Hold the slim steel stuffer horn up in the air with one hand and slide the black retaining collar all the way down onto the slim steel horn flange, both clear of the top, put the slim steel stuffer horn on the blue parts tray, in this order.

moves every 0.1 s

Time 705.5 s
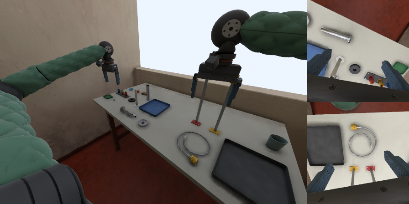C528 R556547332500600500414500551110e661512266 L428559425500600500414500551110e347544337

R500499498500500500460 L500498498500500500487
R495502503501498500460 L501500501500502499500
R488506509503495501460 L502504505501505498500
R478512518504491501463 L504509510502509496500
R468518526506487501500 L505514515502513495500e504504506
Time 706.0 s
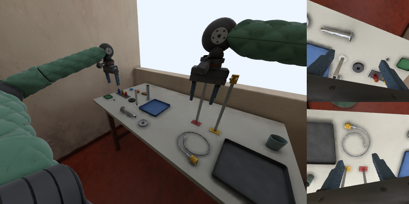C528 R548551338499600504409497542061e658514272 L429562429504600501420503559097e347544337

R462522531507485501500 L505516519502515494500e505504507
R460523532508484502500 L506518519502515493500e505504507
R461521531508484502500 L507516518503515493500e506503508
R462520530508484502500 L507515517503516493500
R461522531508483502500e471520534 L507515518503516492500
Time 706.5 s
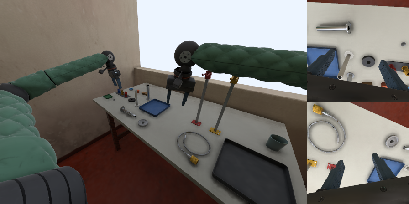C528 R527564356493599516401491513061e645522290 L433573440517598502441509580097e349547340

R461522531508484502500e471520532 L507516519503516492500e509500510
R460522531508484502500e470521530 L507517518503516493500e510500513
R460522531508484502500 L507517518502515493500
R461521531508484502500 L506515518503515493500
R461521531508484502500 L506516517503516493500
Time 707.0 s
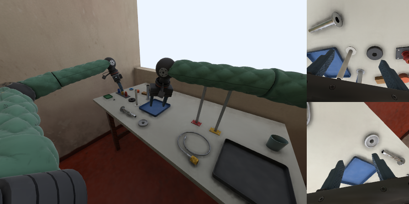C528 R506576373484595525402488482061e630532304 L436583450530595499469511594097e353547343

R460521531508484502500e467523525 L506516517503516493500
R460521531508484502500 L507516518502516493500
R460521531509484502500 L506516518502515493500
R460522531509484502500 L506516517503515493500
R461521530508484502500e463525520 L506516517503515493500
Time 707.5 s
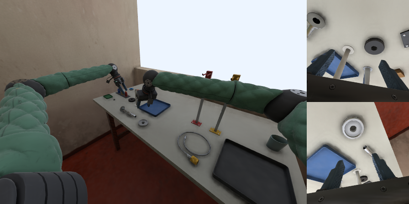C528 R484589390472591531413490452061e614544315 L439593460541591492500510600097e359546350

R460521530508484502500e461525519 L506515517503516493500
R460520530508484502500e462528517 L506515517503516493500
R461520530508484502500e460530516 L506515517502515494500
R461520530508484502500e457528515 L506515517502515494500
R460522530508484502500e454530514 L506516517503516493500
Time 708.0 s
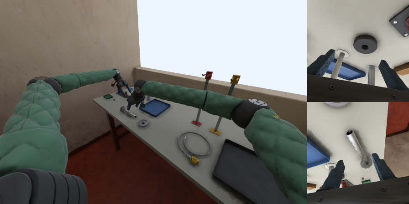C528 R462602407460586532432496427061e595557323 L442603471549585481530504595097e371545360

R466518526507487502500 L504513514502513494500
R474513519506490501500 L503510509502509496500
R485505510504494501500 L503502504501505497500
R494500503 L501498500501502499500
R500498499501499500500
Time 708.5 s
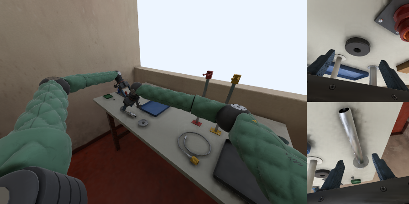C528 R452606414455583532442500419061e583564326 L444607475551583477542499591097e378547365

L500498498
hold
hold
hold
R500497498 L500496497
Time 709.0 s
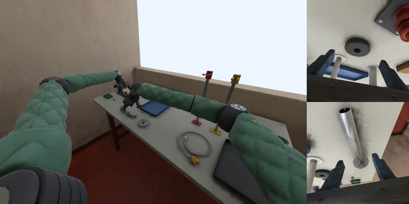C528 R452607414455583532442500418061e583564326 L443607475551583477542500591097e378547365

hold
hold
R501498498
hold
R499500499 L502500498
R495508502 L506507495e512501509
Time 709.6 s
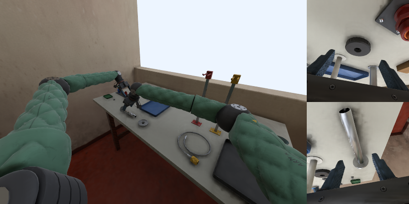C528 R452606414455583532442500418061e583564326 L444607474551583477542500591097e378547365

R491516504500501501500 L510515493499501500500e513504508
R489520506 L512519492
R489521508 L513521492
R491515505e480510502 L510515493
R494509502e483507502 L507509495
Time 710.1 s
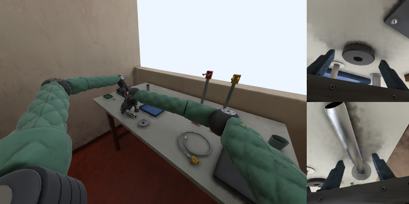C528 R447617417454583532442499419061e576569326 L450617471551583476542500591097e379549366

R498501500e488507501 L503502496
R500500499
hold
R500498499500500500460 L501498499500500500460
R500498499500500500460 L501498499500500500460
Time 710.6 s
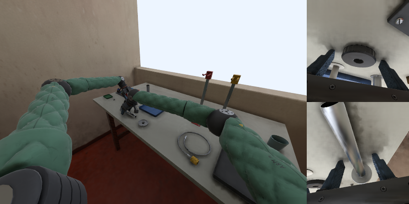C528 R446618418454583533442499419061e575570327 L450619471551583476542500591097e379549366

R500498498500500500460 L500498498500500500460
R500498498501500500460 L500498498500500501460
L500497498500500501460
R500498499500500500500 L500497498500500500490
L500498498500500500490
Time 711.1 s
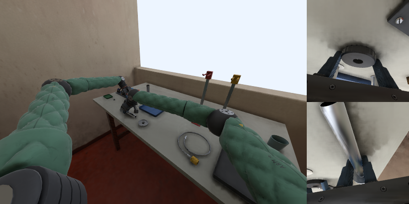C528 R446618418454583533442500419019e575570327 L450619471550583476542501591069e379549366

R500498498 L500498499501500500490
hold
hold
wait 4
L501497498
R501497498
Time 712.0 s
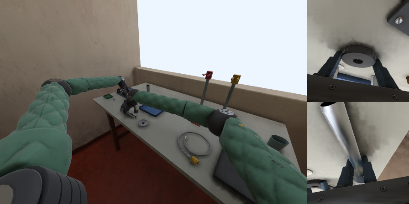C528 R446618418454583533442500419019e575570327 L451619471550583476542500591069e379549366

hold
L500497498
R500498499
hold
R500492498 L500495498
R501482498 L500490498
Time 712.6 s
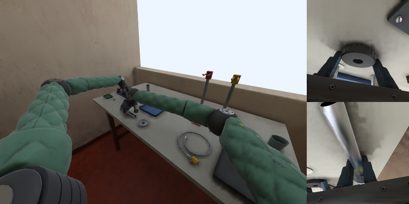C528 R446616418454583533442500419019e575570326 L450618471550583476542500591069e378549365

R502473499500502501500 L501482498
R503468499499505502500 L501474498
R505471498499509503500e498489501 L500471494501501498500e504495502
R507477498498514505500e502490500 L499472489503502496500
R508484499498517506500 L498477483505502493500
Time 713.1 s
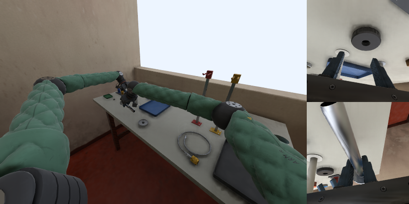C528 R448602418455581538429494430019e578561327 L450604468553582478544495590059e375546363

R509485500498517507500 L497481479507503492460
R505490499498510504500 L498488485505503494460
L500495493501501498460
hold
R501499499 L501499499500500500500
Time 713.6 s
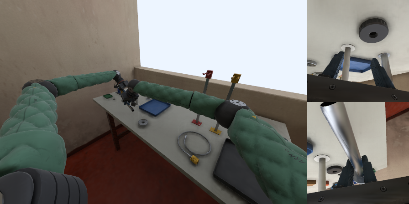C528 R450599418456580542421489440019e581559326 L450601464558579481546488588059e367548357

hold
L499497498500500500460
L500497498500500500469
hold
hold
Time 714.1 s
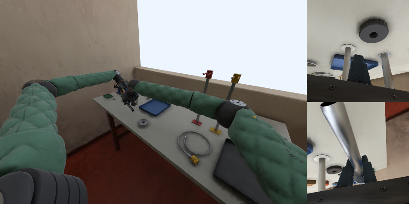C528 R450599418457580542421489439019e581559326 L450601464558579481546488588000e367548357

L500500500500500501540
R500498498 L501502502499499502540
L502505505498499502540
L502507507498499503540
L502508509497498504540
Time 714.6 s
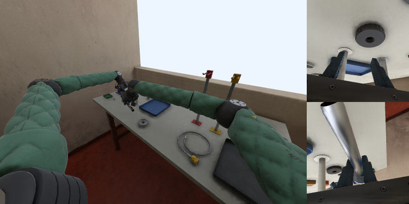C528 R450599418457580542421489440019e581559326 L450604467556581479545492589067e370548360

L503508509497498504540
L503509508497498504500
L502509507498498503500
L502509506498499503500
L501511504
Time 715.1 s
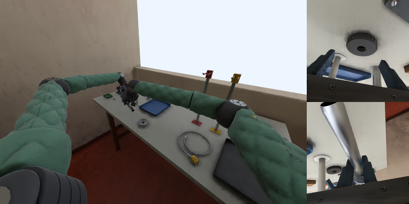C528 R450599418457580542421489440019e581559326 L451610472551583476542500591097e378548365

L501513502500499501500e517504513
L500515500500499501500
L500511499
L500507498
L500502498
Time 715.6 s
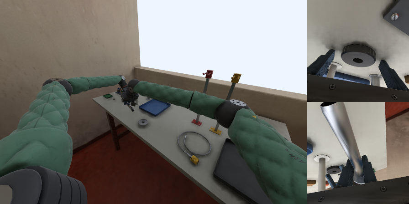C528 R450599418457580542421489440019e581559326 L452617472551583477542500591097e380549367

hold
hold
L500498498500500500460
L500498499500500500460
L500498499500500500460
L501498498500500500460
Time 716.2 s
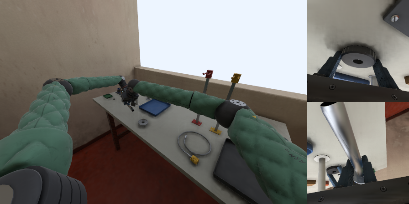C528 R450599418456580542421489439019e581559326 L451618472551583476542500591069e380549367

L501498498500500500490
L500498498500500500490
L500498498500500500490
R501498499
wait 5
R500489498 L500492499
R500479498 L500485498
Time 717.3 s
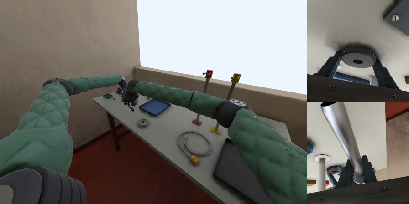C528 R450598418456580542421489440019e581559326 L451617472551583476542500591068e380549367

R501470497500503501500 L500474497501500500500
R503467497500506503500e496489500 L500468494502501499500e503495502
R505473496499510505500e499491500 L499467486504502496500e492495494
R507481496498514507500 L498471478506503493500
R507486496498516508500 L496476473508504490500
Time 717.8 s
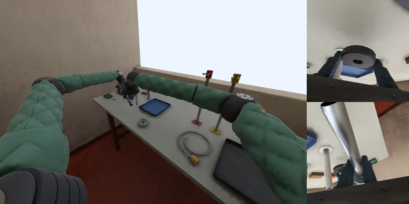C528 R452585417458577547414482452019e583552325 L451603467554582480544493590068e371547361

R508487496498518508500 L496477470509505489500
R508487495497517508500 L496477468509505489500
R509486495497517508500 L496476467509505489500
R509486495498517508500e500499500 L496476467509505489500
R508487495498517508500e499497500 L496476468509505489500
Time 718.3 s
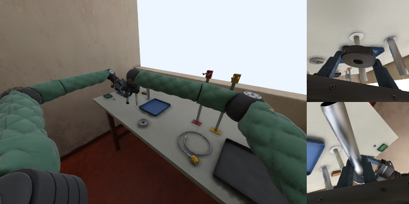C528 R457579416463574556407467483019e588550324 L449592451568572489548468582068e353554344

R508488495498517507500 L496477469509505489500
R508488495498517507500 L496477468509505489500
R508487495498517508500 L495477467509505489500
R509487495498517508500 L495476467509505489500
R509487495498517508500 L496476468509505489500
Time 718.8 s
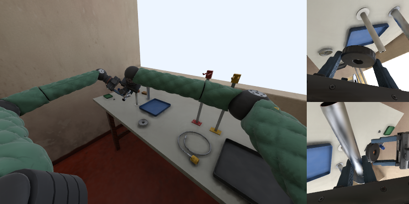C528 R461573414472572564412454513019e590548324 L446580435580559494546445570068e341562328

R509487495497518508500e494498501 L496475467510505489500
R509487495497518508500 L495476467510505489500e487519475
R509487494498517508500 L495475467509505489500
R509488494498517508500 L496475467509505489500
R509488495498517508500 L496477467509505489500
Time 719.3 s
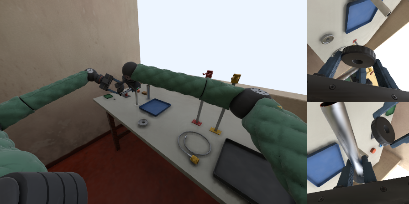C528 R466567412482571568430443542019e590546324 L444568418590543495538425555068e333572313

R509487495498517508500 L495476467510505489500
R508487494498517507500e490498502 L494475467510505489500
R508487493498517507500e490497502 L495476467509505489500
R509488494498518508500e490498502 L495476466509505489500
R509488494498518508500 L495476466509505489500
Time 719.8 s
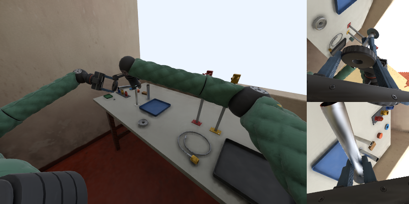C528 R470561410494572569456436564019e589544325 L441556401597525494526411537068e329582300

R508488494498516508500 L495477467509505489500
R506489494498513506500 L498479471509505490500
R505493496499509504500 L503483478507504492500
R503495497499505502500 L511490490504502495500
L518497501502501497500
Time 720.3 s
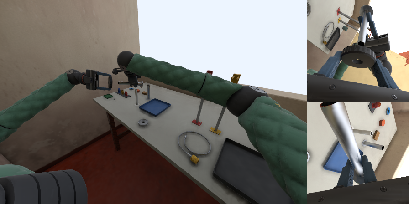C528 R473557408502575567477435573019e587544325 L442547389599511490513403522068e329590295

L517501505
L512501504
L506500501
R500498498
hold
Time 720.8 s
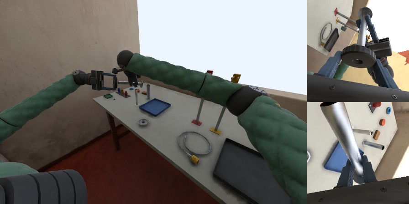C528 R473557408502575566477436573019e587544325 L447548391599510489512403522068e329587298

hold
hold
hold
L501498499
R501498498
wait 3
L503498499
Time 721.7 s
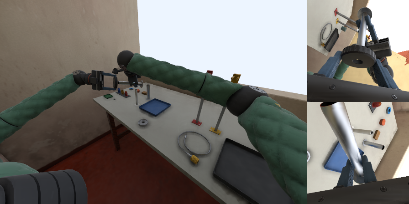C528 R474557408502575566477436573019e587544325 L447548391599510489512403522068e329587298

L507498500
L510499501
L510500503
L511500504
L514501505
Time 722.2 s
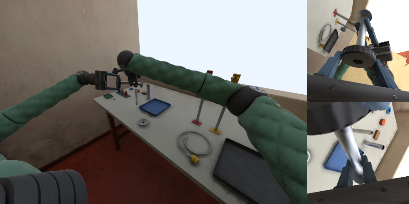C528 R473557408502575566477436573019e587544325 L452549393599510489512403522068e330585301

L522503509e506491519
L529505513
L528504513
L521503509500500500510
R500498498 L511500503
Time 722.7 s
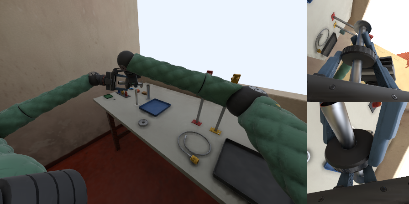C528 R473557408502575566477436573019e587544325 L464552399599510488512403522068e333579311

hold
hold
L498498497
L490496492
L482494487
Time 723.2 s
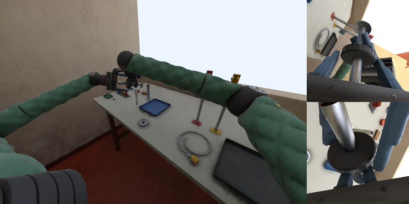C528 R473557408502575566477436573019e587544325 L463552398599510489512403522078e332579310

L485494489
hold
R501498499
L501499499500500501460
L501498499501500500460
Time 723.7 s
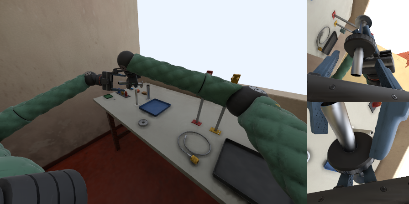C528 R474557408502575566477436573019e587544325 L460551396599510489513403522072e331582307

L500498498501500500460
L500498498500500500460
L500498498500500500462
hold
hold
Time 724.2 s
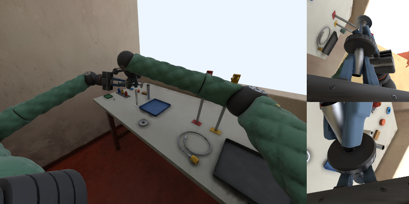C528 R473557408502575567477435573019e587544325 L460551396599510489512403521019e331582307

R500498498
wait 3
R501498498500500500540
R501498498500500500540
R500498499501500501540
R500498499501500501540
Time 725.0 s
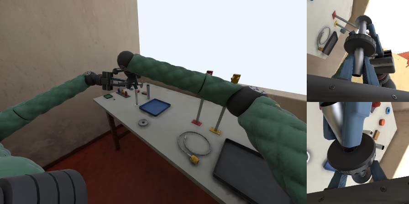C528 R473557408501574567478435573053e587545325 L460551396599510489512403521019e331582307

R501498498500500500540
hold
hold
hold
R497498497
R483494489
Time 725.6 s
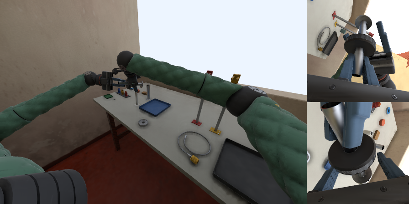C528 R472557407501574567478435573082e587545325 L460551396599510489513403521019e331582307

R470491483e470494505
R476493486e478495503
hold
hold
R502498499500500500460 L502498499
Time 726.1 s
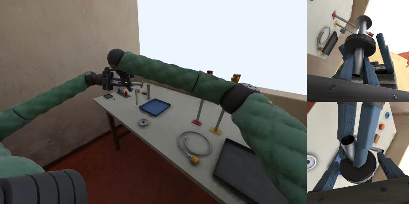C528 R465555403501574567478435573082e581542326 L460551396599510489513403521019e332581307

R500498499500500500460
R499498498500500500460
R500499498500500500490
R501499499500500500490
R506500501500500500490
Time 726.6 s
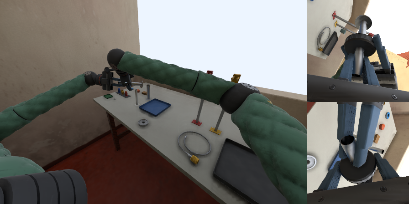C528 R465555404502574567478435573069e580542326 L460551396599510489513403521019e332581307

R512501504
R519503508
R524504511
R527505513e514507498
R526504512
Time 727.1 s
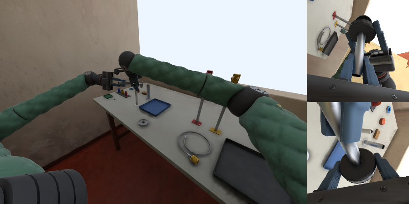C528 R476558410502575567478435573069e588545325 L460551396599510489513403521019e331581307

R524503510
R519502508
R512501505
R506500501
R504499500
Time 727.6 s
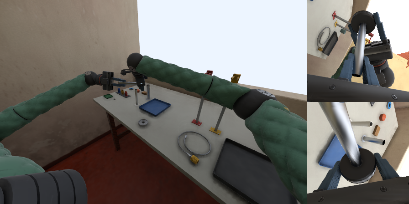C528 R483559413501575567477435573069e594547323 L460551396599510489513403521019e331581307

hold
hold
R503498500500501500521
hold
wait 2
R500495495 L499498498499500501500
